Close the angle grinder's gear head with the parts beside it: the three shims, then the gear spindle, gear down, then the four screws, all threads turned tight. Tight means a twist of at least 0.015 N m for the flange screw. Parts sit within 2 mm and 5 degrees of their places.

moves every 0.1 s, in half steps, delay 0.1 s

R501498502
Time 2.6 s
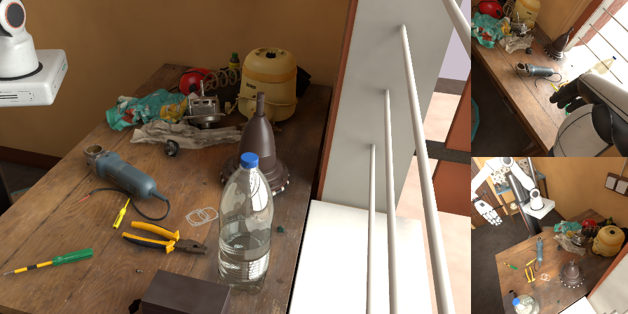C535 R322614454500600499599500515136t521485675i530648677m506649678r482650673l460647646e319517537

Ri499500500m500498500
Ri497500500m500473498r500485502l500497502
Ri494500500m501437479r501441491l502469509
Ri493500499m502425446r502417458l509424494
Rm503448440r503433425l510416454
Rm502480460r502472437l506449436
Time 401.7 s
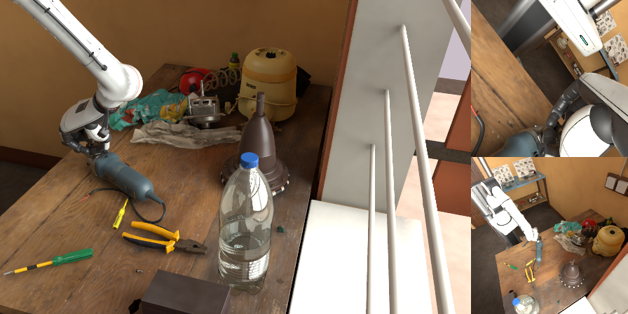C535 R406672501502596530400500505000t523554655i526579657m509561595r486558585l469558577e366536477

R500500502500440500500m500501506r500498504l501498505
R501498502498440501500t501500500r500498504l501499505
R500498502498454501500m499502505r500500503l500499503
Rm499500503r500500503l500500503
Rm500500503
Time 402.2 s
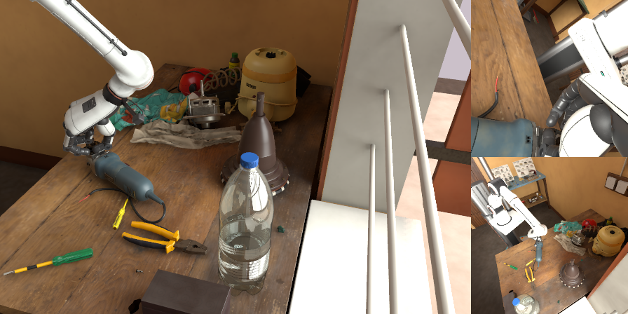C535 R406672501489595528407500463000t524553655i526580657m509563602r486556591l470556583e368539485

R499500498498500500500m500500502r499501502
Rm500500502r499501502
Rt500505500i500495500m500500502
R498498500500502500500
R498498500500512500500t500505500i500495500m500500501
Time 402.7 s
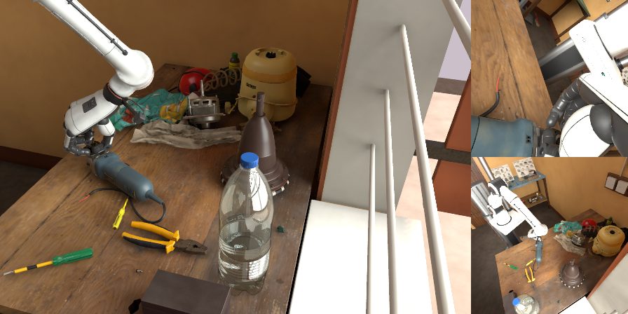C535 R406672501489596527407500463000t525556655i526577657m509562605r486557593l470556585e368540485

R498498500500530498500t500501499i500499499
R496500499500544498500t500504497i501495497m500500498r500501498l501500498
R496500499500548500500t501508495i502492495m500499495r500500496l501500496
R496498499502550500500t502510494i502490494r500500496
R496498499502548500500t502511494m500500495r500500496l501501496
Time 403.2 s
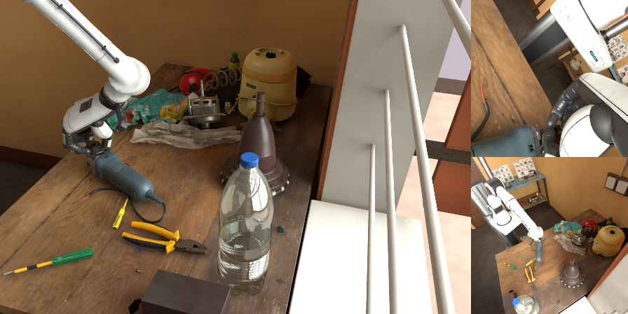C535 R406672501500596528400500501000t524556655i527577656m509561601r486557590l470556581e367537479

R497498497502538500500m500500495r500501496l501501496
R499498498502518499500m500500496r500501496
Rm500500496r500501496l500501497
Rt503510495i501492496m500500496r500501496l500501497
R498498500t503506497i501495498m500500496r500501496l500501497
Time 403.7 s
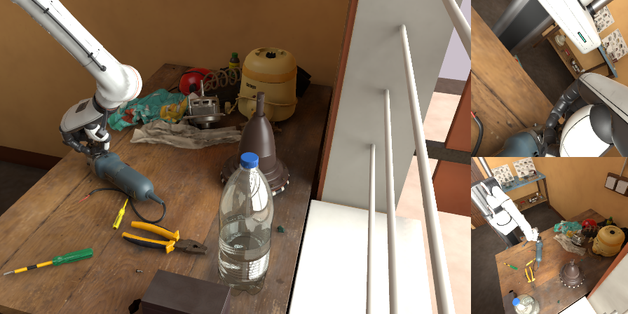C535 R406672501506596529402500519000t523556655i526577656m509561594r486558583l470558576e365535476

Ri501496498m500501496r500501497l500501497
Rr499502498
Rm500502498r499502498l500501498
Rt501504498i500497499m500501499r500501499l500500499
R498498500500498500500t500501500i500499500m500500501r500499500l500500501
R498498500500492500500t500499500i500501500m500499501r500499501
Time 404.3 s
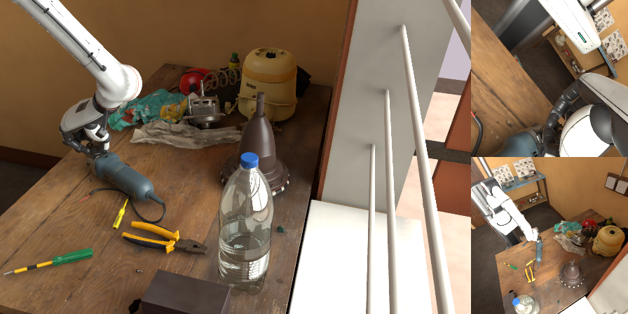C535 R406672501505596529402500518000t524556655i526577657m509563589r486560580l469559572e365535476

R500498500500476500500t500498500i500502500r500499501
R500500498500460500500t500497500i500503500
R500500498500454500500t500498500m500499506r500500504l501497504
R500498500500452500500m500500509r500499505l501499505
R500498500498450500500m500500509l501498507
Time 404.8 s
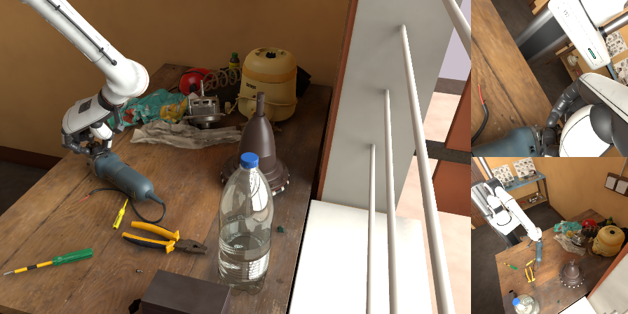C535 R406672501497595530401500487000t524553655i526580657m509562594r486558583l469557576e367538481

R500500500498456500500m499500508r500499507l501499506
R500500500498474500500i499500500m499499505l501498504
Rm500500503r500500506l500500502
R498498500m500501502l500500502
Rt500501499
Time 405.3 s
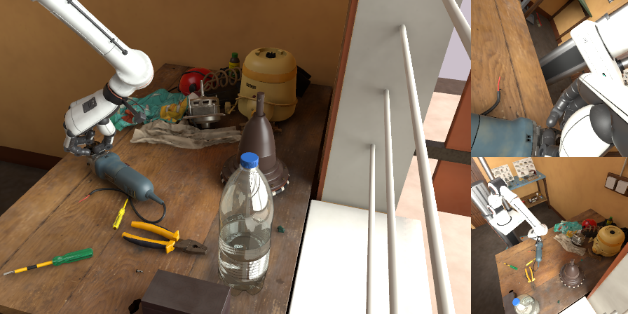C535 R406672501489596527408500462000t524553655i526580657m509561604r486557593l469556583e368539485

Rt500504499i500496500
R498500500500502500500t500505500i500495500
R498500500500508500500t500505500i501494500
R496498499500524500500t500504500
R496500499500540500500t500502498i501497498
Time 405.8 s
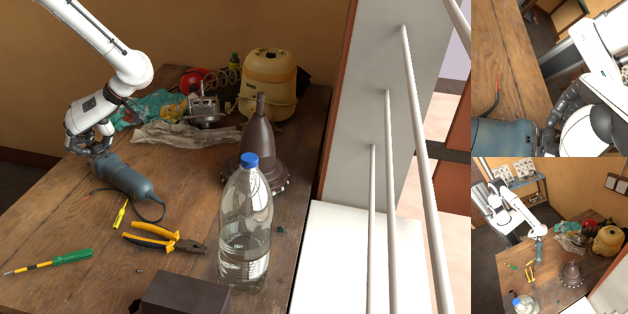C535 R406672501492596527404500470000t524556656i526577658m509562605r486557594l469556584e368539484

R496500499500548500500t501506495i501493495m500500496r500500496l501500497
R496500499502550500500t502510494i502490494l501501496
R496498499502550500500t502511494m500500495r500500496
R496498499502544499500m500500495r500500496l501501496
R498498500500526498500r500500496
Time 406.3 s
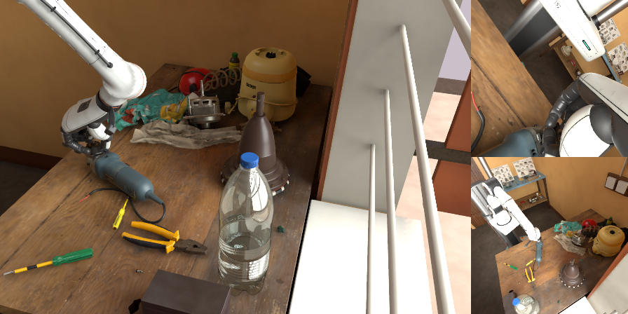C535 R406672501504596528401500515000t523555655i527576657m509562599r486557588l470557580e365536477

Rm500500496r500501496l500501497
Rm500500496r500501496l500501497
Rt503508496i500494497m500500496r499501496l500501497
Rt502505497i500497498m500500498r500500498
R499498498502498500500t500501499i500499499m500500501r500500501l500500501
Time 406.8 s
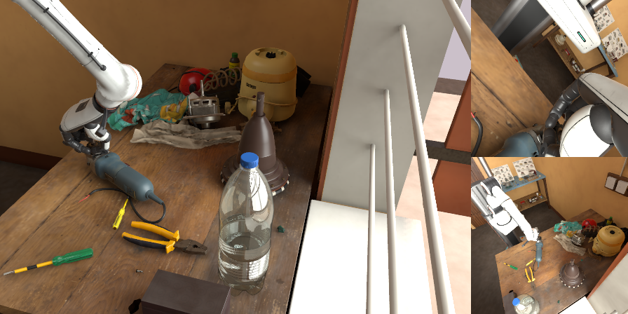C535 R406672501506596528402500519000t523555655i527576657m509562593r486558582l470558575e365535476

R499498498502492500500t500499500i501500500m500500503r500500503l500499502
R500498498500476500500t500498500i501501500
R500500500500460500500t500497500i500502500r500500501
R500500500500450500500t500498500i499503500m500500501r500500501l501500501
R500500500500448500500m500500505r500500503l500500502
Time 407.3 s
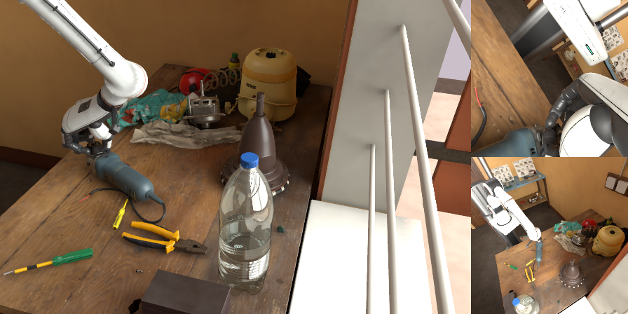C535 R406672501498595530400500492000t523553655i527579657m509562596r486558585l469557577e367538480

R500498500498450500500t501500500m500500507r499501505
R500498500498456500500m500500507r499501505l500499502
R500498500498472500500m500500503r500500503l500500502
Ri499500500m500500502r500500503l500500502
R498500500r500499502l501500502
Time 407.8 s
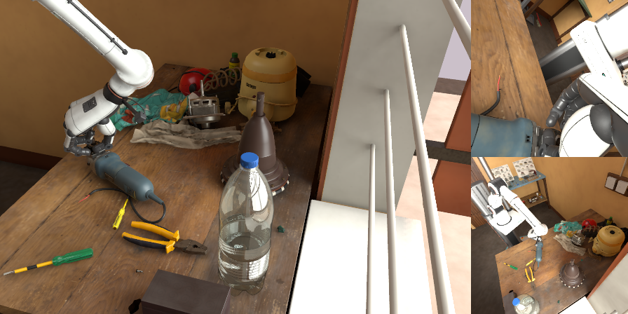C535 R406672501489596527408500461000t524553655i526580657m509562604r486558592l469557581e368540485

Rr500499502l501500502
Rt500504500i500496500m500500501l501498503
R498498500500502500500t500505500i501495500
R498498500500508500500t500505500i501494500
R498500500500524500500t500500499i500499499
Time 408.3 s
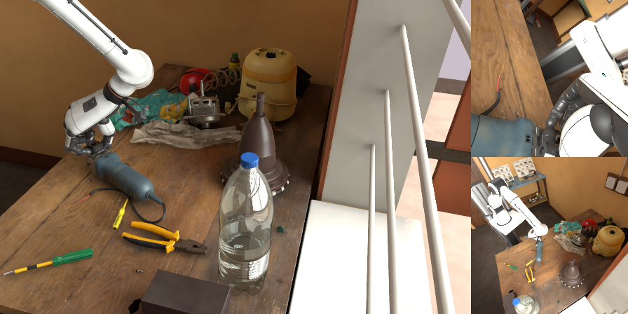C535 R406672501490596527407500464000t525556655i526577658m509561605r486557594l470555584e368539485

R496500499500540500500t500504497i501496497m500500499r500500498l501501499
R496500499500550500500t501508495i501492495m500500496r500500496l501501497
R496498499502552500500t502511495i502490495m500500495r500500496l501501496
R496498499502552499500m500500495r500500496l501501496
R496498499500546498500m500500495r500500496l501501497
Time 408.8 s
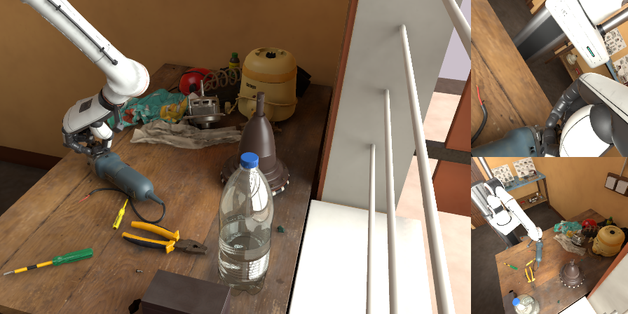C535 R406672501502596528400500508000t524555655i527576657m509562600r486557589l470556580e366537478

R498498500502526500500m500500496r500501496l500501497
Rt503511494m500500496r500501496l500501497
Rt503510495i501492496m500500496r500501496l500501497
Rt502507496i500495497m500500496r500501496l500501497
Rt502504498i500497499m500500498r500500498
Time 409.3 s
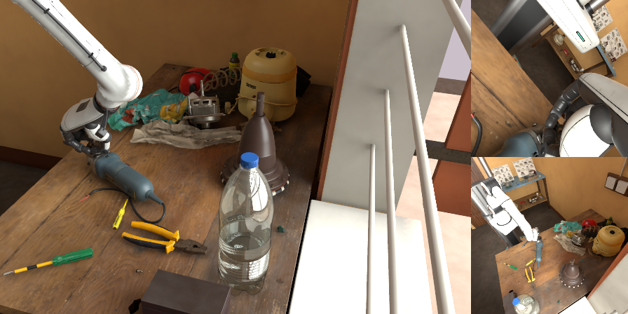C535 R406672501505596529402499520000t523555655i527576657m509562593r486558583l469558575e365536476

R499500498500498498500t500501500i500499500m500500501r500500501l500500501
R499500498500492498500t500499500i501501500m500500503r500500503
R500498498500476500500t500498500i500502500r500500502
R500500498500458500500t500497500i500502500
R500500500500450500500t500498500i499503500m500500504r500499503l501498503
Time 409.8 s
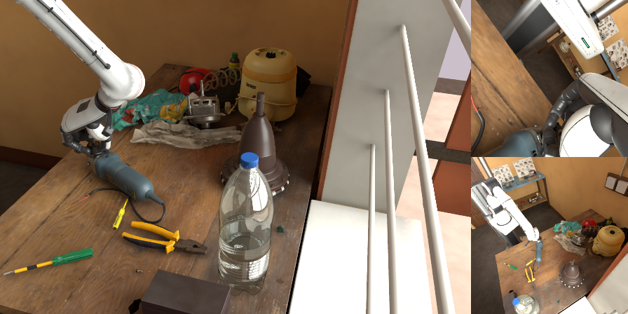C535 R406672501501595530400500502000t523553655i527578657m509562595r486558584l469558576e367537478

R500498500498450500500m499500507r500499506l501498504
R500498500498450500500t501501500m500500503r499500506l500499503
R500498502498454501500m500500503r499501505l500500502
R500500500498472501500m500500503r500500503l500500502
R500500500r500500502l500500502
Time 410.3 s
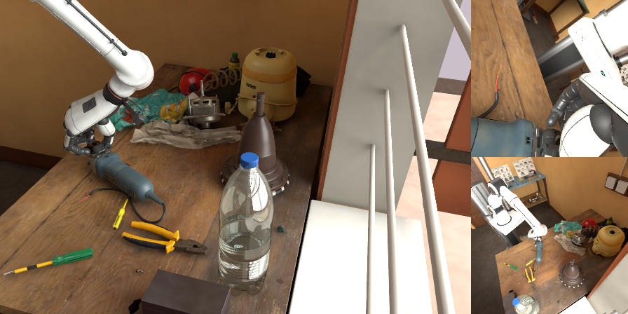C535 R406672501489596527408500462000t524553655i526580657m509561601r486557592l469556581e368540485

Rt500500499m500500503l500500502
Rm500500503r500500501l501500502
Rt500504500i500496500l501499503
R498498500500502500500i500495500
R496498499500508500500t500504500i501495500
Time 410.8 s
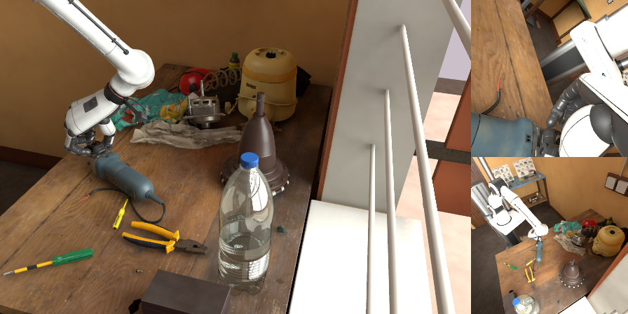C535 R406672501489596526408500462000t525556655i526578657m509561605r486557594l470556584e368540485

R496498499500526498500t500500499i500499499
R496500499500542498500t500504497i501496497m500501497r500500497l500500498
R496500499502550500500t501506496i501495496m500499495r500500496l501500496
R496498499502550500500t501508496i501494496m500500495r500500496l501501496
R496498499500550500500i501493496m500500495r500500496l501501496
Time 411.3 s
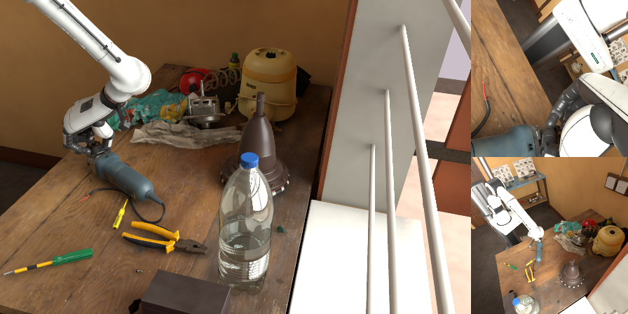C535 R406672501499596529400500498000t524555655i527577656m509561601r486557590l470556581e367538479

R496498499500548498500t502510495i501492496m500500495r500500496l501501496
R499498498502528499500t502511495m500500496r500501496
R499498498m500500496r500501496l500501497
R499498498502500500500t502510495m500500496r499501496l500501497
R498498500t502506497i501495498m500500496r499501496l500501497
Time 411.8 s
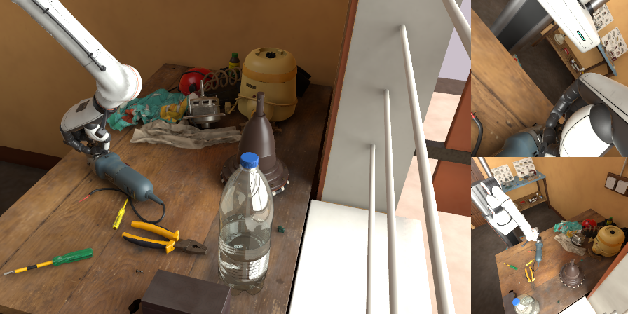C535 R406672501506596528402500520000t524556655i526577656m510561593r486558584l470558576e365535476

Rt502505497i501496498m500501497l500501497
Rm500502498r500502498
Rm500502498r500502498l500501498
Ri500497499l500501499
Rt501503499i500498500r499500500
R499498498500498500500t500499500i501500500m500499501r500499501l500499501
R499498498500484500500i500501500
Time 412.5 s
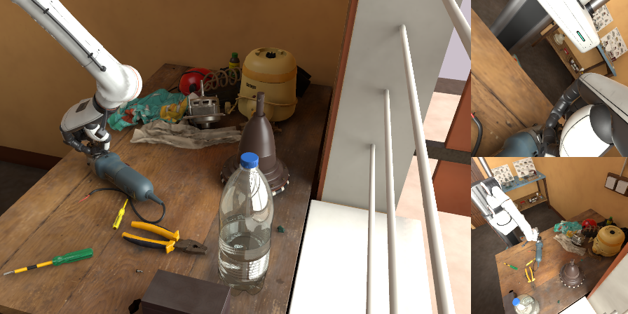C535 R406672501505596529402500520000t524556655i527577657m510563589r486559580l469559572e365536476

R500500498500464500500t500498500i500502499
R500500500500454500500t500498500i499503500m500500501r500500501l501500501
R500500500500450500500m500499507r500497504l500500504
R500498500498448500500m499498510r500499508l501499505
R500500500498446500500m499499509r500499506
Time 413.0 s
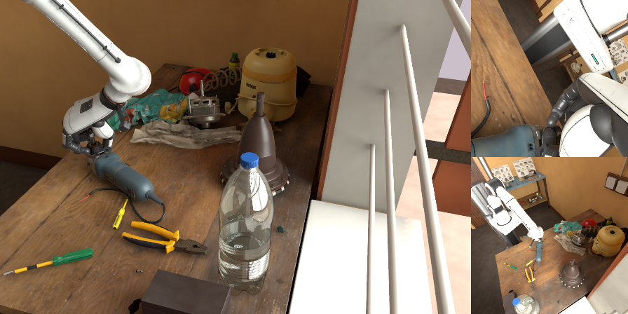C535 R406672501493596529402500478000t524553655i526580657m509561597r486557585l469558577e368539482

R502500500498462500500m499500507r500499504l502497505
R500500500500484500500m500500503r500500503l501498505
Rm500501503r500500503l501498504
Rr500500503l500500502
R498498500m500501502r500501502l500500501
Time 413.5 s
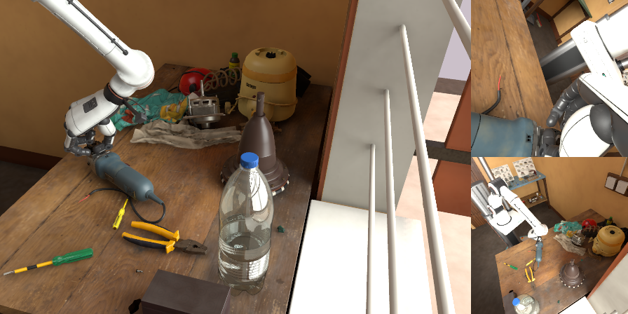C535 R406672501489596527408500462000t524553655i526580657m509561604r486556592l470555583e368540485

Rt501501499m500500502r500501502l500500502
Rt500505500i500495500l500500501
R498498500500502500500
R496498499498516500500t500504500i501495500
R496498499498536500500t500500499i500498499m500501500
R496500499500548500500t501504497i501495497m500501497r500500498l501501498
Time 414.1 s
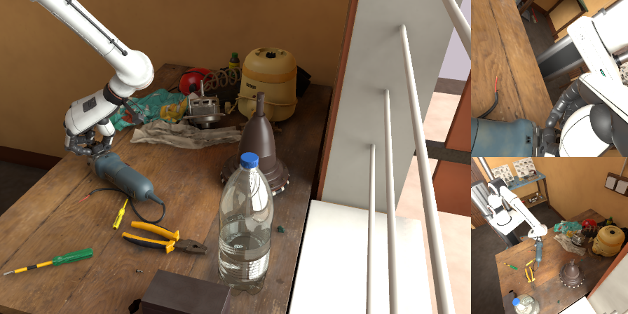C535 R406672501493596527403500475000t524556656i526577658m509561605r486557593l470555584e368539483

R496500499502550500500t501508495i501492495m500499495r500500496l501501496
R496498499502552499500t502511494i502491494m500500495r500500496
R496498499502552499500i502491495m500500495r500500496l501501496
R498498500502538500500m500500495r500500496l501501497
R499498498502516500500t502512494m500500496r499500496l500501497
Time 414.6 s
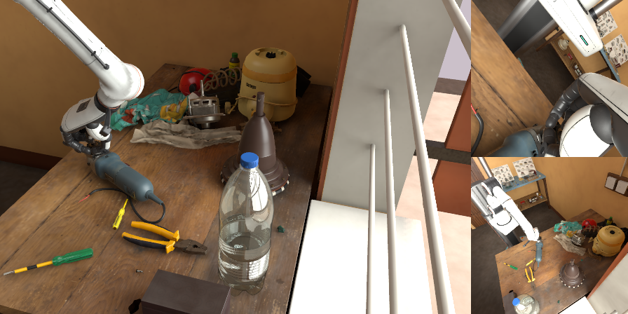C535 R406672501505596528402500520000t524555655i527576656m509562597r486557587l471557579e365536476

Rm500500496r499501496l500501497
Rt503510495i501492496m500500496r500501496l500501497
Rt502506497i500496498m500500496r500501496l500501497
hold
R498498500t501503498i500498499m500501500r500500499
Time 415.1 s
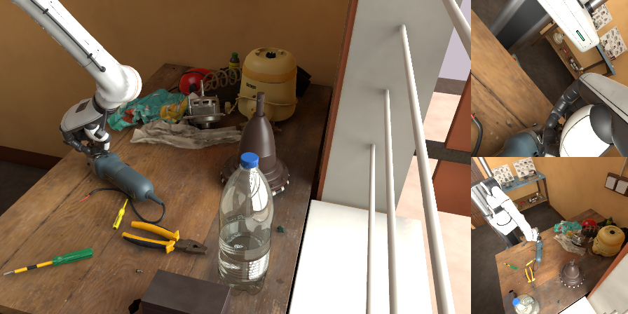C535 R406672501506596529402500521000t523555655i526576656m509562591r486558581l469559574e365535475

Rt500499500i501500500m500500502r500500502l500499502
Ri500501500
Rt500498500i500502500
Rt500497500i499504500m500500503r500500502l501500502
Rr500499503
Rt501499500m500500503l500500504
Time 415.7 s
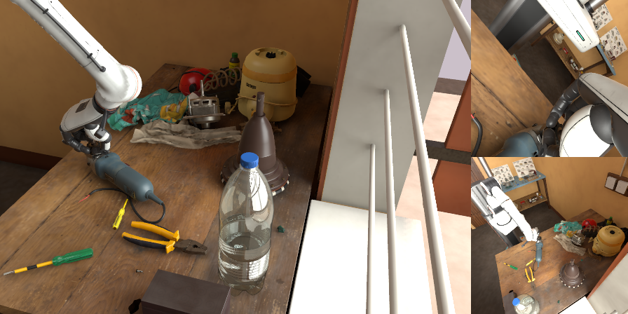C535 R406672501506596529402500521000t523552655i526580657m509562595r486558585l470558577e365535476

Ri500501500m500500503r500500503l499500504
Rm500500503r500500503l500499502
R498496500m500500503r500500503l500500502
R498494500m499500503r500500503l501500502
R498494500m499500503r500500503
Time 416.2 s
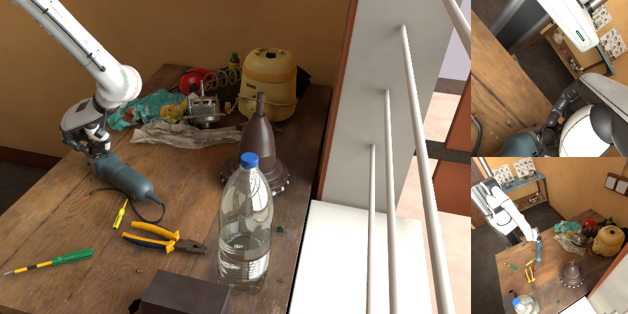C535 R406672501506596529402500521000t524552655i526581657m509561600r486557590l469557582e365535476

R498494500m500500503r500500503l501499502
Rm500500503r500500503
Rm500500503
Rm500501503l500499501
hold
R497496497500494502500
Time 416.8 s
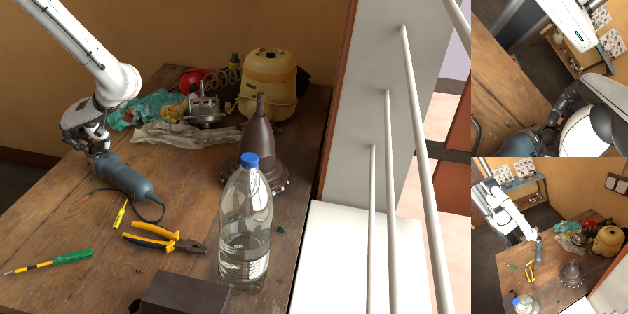C535 R406671501506596529402500521000t524552655i526581657m509562605r486557594l470555584e365535476

R495494495501482504500
R493496494501472506500
R491498496500468508500
R491500496500470510500
R495500497498476508500
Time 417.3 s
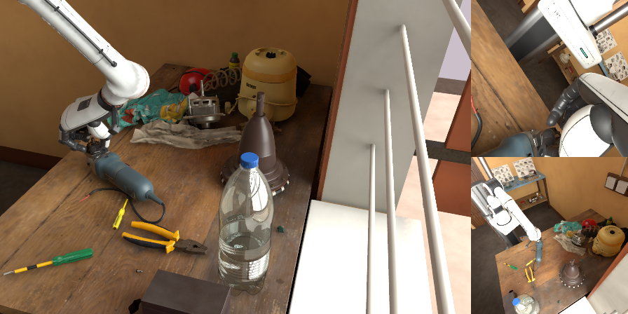C535 R404670500493595529400493498000t524552655i526581657m509562605r486557594l469555585e368539479

R496500499499484504500
R496500499
hold
hold
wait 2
R498500500
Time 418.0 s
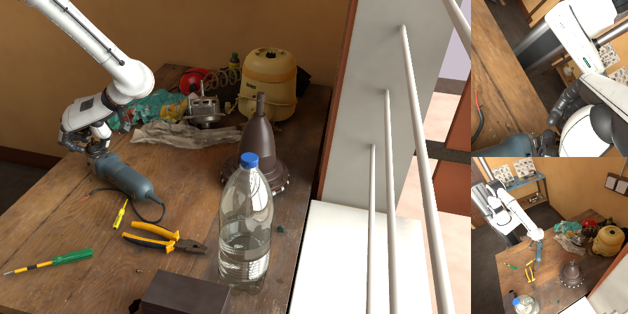C535 R404671500489595528401492491000t524552655i526581657m509562605r486557594l469555585e369540480

R498502500
hold
R499502498
R499502498
R498502500
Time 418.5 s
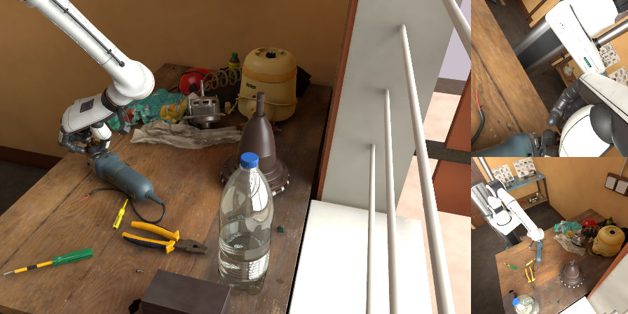C535 R404671500489595528401492491000t524552655i526581657m509562605r486557594l469555585e369540480

R498502500
R498498500
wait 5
Rt500500499
hold
hold
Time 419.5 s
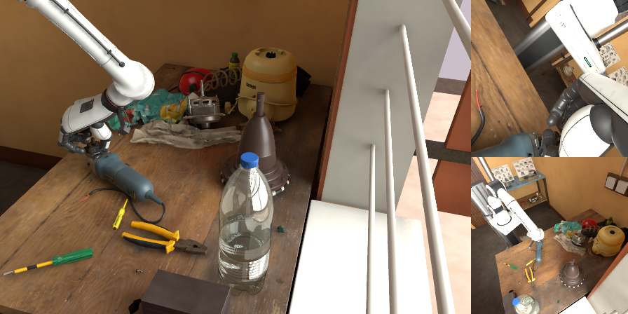C535 R404671500489595528401492491000t524552654i526581657m509562605r486557594l469555585e369540480

hold
Rt500500501
R498500500
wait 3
R494484480496490499500t500494500i499504500
R489472458493478496500t500493500i499505500
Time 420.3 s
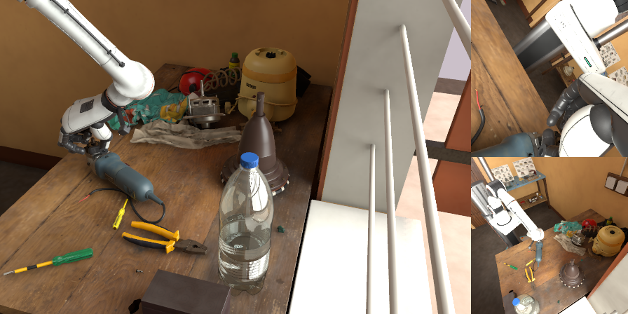C535 R403670498489596527401492488000t524551655i526582657m509562605r486557594l469555585e369540480

R483484424485462492500t500495500
R475504394478448487500t500499500
R472514383477440484500
R473516377477438482500t500501500
R494516375480438481500
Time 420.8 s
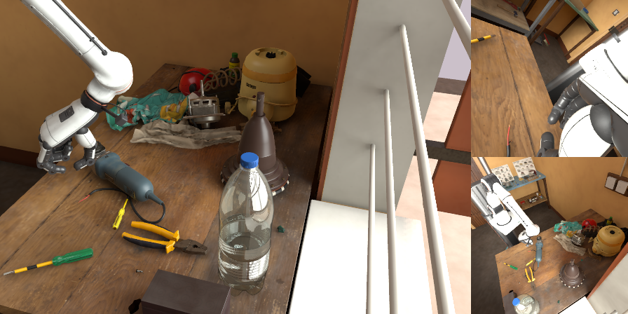C535 R397672470494600507417499445006t524547655i525586657m509562605r486557594l469555585e359530479

R520514379480442479500
R552514393482450481500
R578512403484456482500
R591512408484460482500
R595512407486460480500
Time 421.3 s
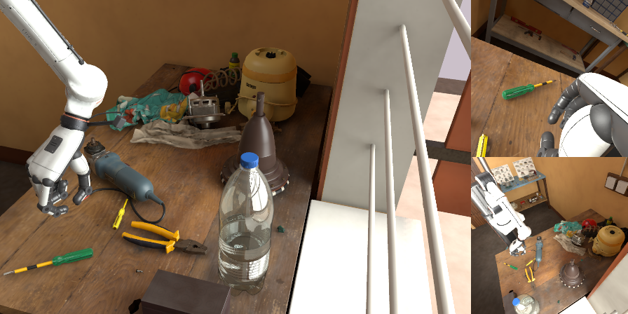C535 R414676440511599495450501413006t524547655i525586657m509562605r486557594l469555585e358529473

R594512407488460481500
R593512409490462479500
R588512414491464477500
R578512420492466480500
R562514438496474483500
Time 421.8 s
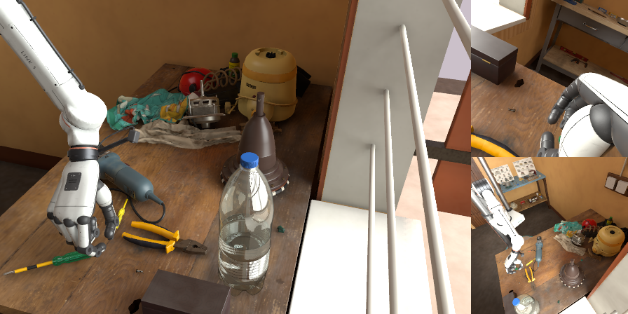C535 R440679416529596496484501401006t524547655i525586657m509562605r486557594l469555585e364535461

R538518462497484487500
R519512480
R506504493497498495500
hold
hold
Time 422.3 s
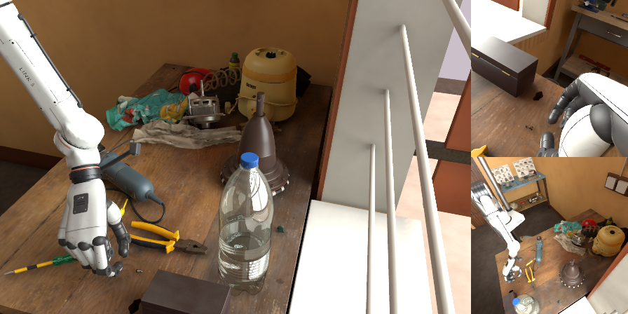C535 R445682410534594498492500400006t524547655i525586657m509562605r486557594l469555585e366538457

R517504498500498500500
R536512496500496500500
R534518496
R519520496
R507512497
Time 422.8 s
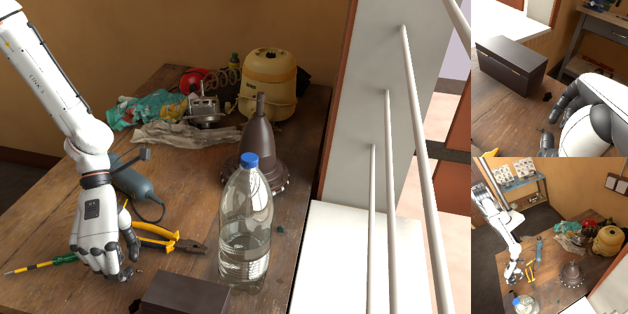C535 R452686410534594498493500400006t524547655i525586657m509562605r486557594l469555585e370543456

hold
hold
hold
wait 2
R500498502
hold
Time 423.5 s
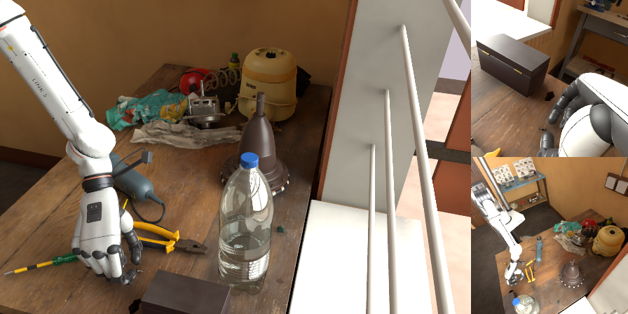C535 R452687410534594498493500400006t524547655i525586657m509562605r486557594l469555585e371543456

hold
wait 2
R498502501
R498504501
R498504500
R498502500
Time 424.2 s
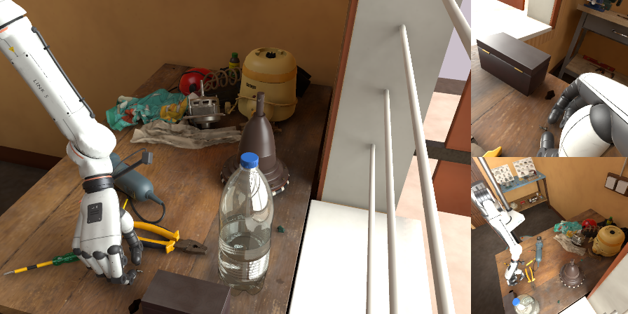C535 R452688410534594498493500400006t524547655i525586657m509562605r486557594l469555585e371544456

R498504500
R500504500
R500504500
R498498501
hold
hold
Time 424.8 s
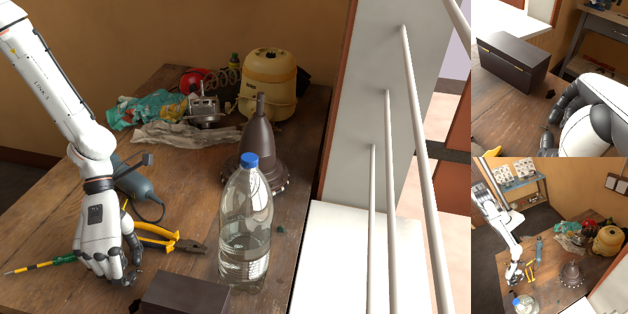C535 R452688410534594498493500400005t524547655i525586657m509562605r486557594l469555585e372544456

hold
R498498500
hold
Rt500502500i500497500
Rt500504500i501495500
Rt500504500i501495500
Rt500504500i501495500
Rt500503500i500495500
Rt500503500i500495500
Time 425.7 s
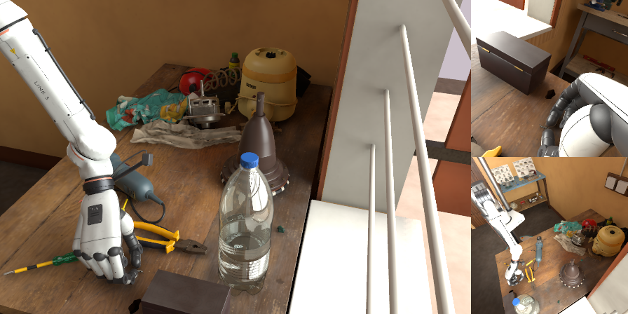C535 R452688410534594498493500400000t525553655i526579657m509562605r486557594l469555585e372544456

Rt500503500i500495500
Rt500504500
Rt500504500
R498500500t500501499i500498499r500500499
Rt500502498i501496497m500500496r500500496l501501497
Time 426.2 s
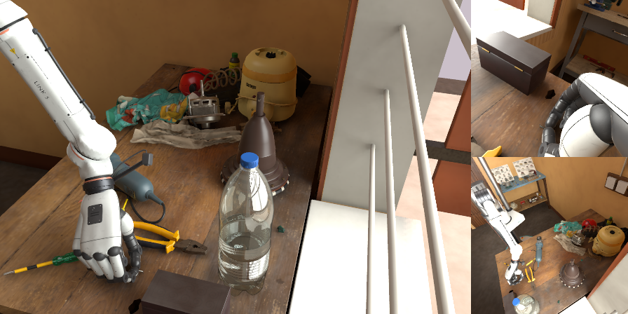C535 R452688410534594498493500400000t525556655i526576658m509562605r486557594l469555585e372544456

Rl501501496
Rt500504498i501495498m500500495r500500496
R498494501m500500495r500500496l501501496
R498472501r499500496
R495448503500502502500t500503498i500497498m500500496r499500496l500501497
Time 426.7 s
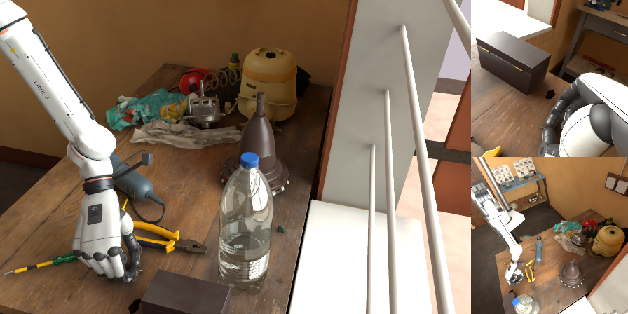C535 R452686410534594498493500400000t524555655i527575657m509562598r486557587l470557578e370543457

R484448509501506513500m500500496r500501497l500501497
R471462518503512523500m500500498r500502498l500500499
R461476526507518530500
R452484530510522537500
R443490534514524544500t501504498m500501499r499501499l500500499
